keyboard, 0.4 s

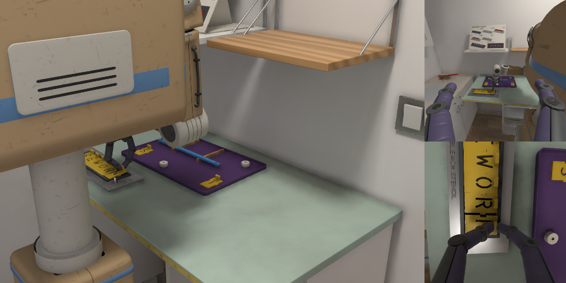R -265 575 1268, -4 98 21, 75 -11 65, 1, tips 0 -9 146, 0 8 146. L -619 169 828, 67 7 74, 75 -2 -67, 126, tips 0 75 146, 0 -74 147. Base. Camera 614, 0 37 93, 100 1 0

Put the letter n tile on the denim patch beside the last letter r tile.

R> a1 f2 k4 j1 x1
